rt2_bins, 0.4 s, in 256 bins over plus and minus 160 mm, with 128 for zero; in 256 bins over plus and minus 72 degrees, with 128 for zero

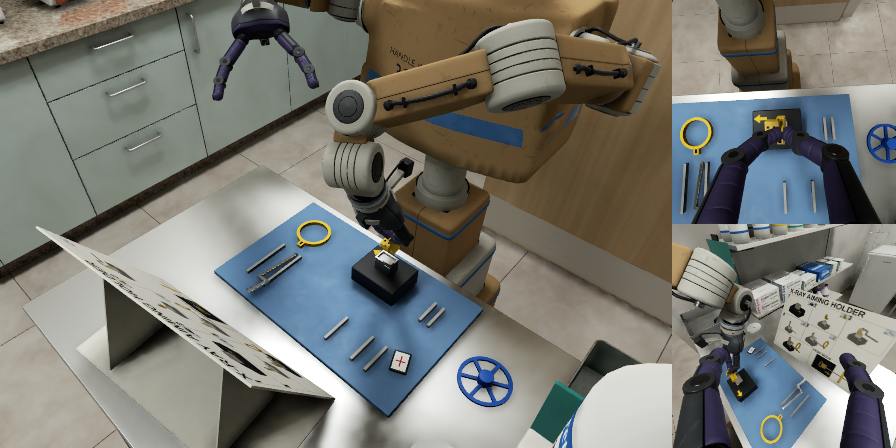R 413 -115 382, 57 66 -49, 72 -69 -10, 126, tips 0 -74 146, 0 74 147. L 345 103 150, -45 1 -89, 2 100 0, 0, tips 0 5 145, 0 -7 146. Base. Camera 864 452 768, -53 -49 -69, -68 74 0

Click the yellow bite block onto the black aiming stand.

0 128 128 128 128 128 128 0 128 128 128 128 128 128 127 127 116 130 129 130 255 128 128 128 128 129 127 128 128 128
